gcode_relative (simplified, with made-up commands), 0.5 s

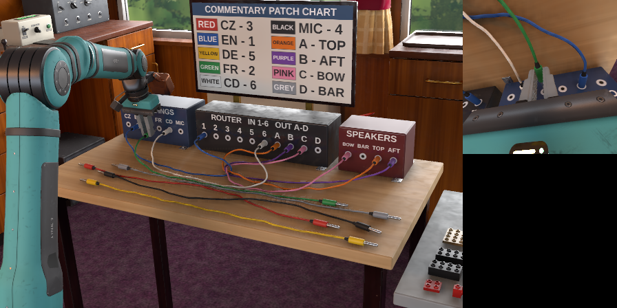R 717 449 59, 21 7 -98, -31 95 0, 12. Camera -293 -977 648, 64 68 -36, 71 -70 -5

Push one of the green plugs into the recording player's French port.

G91 G1 X5.7 Y2.4 Z0.3 A0.0 B0.0 C0.0 S0.0
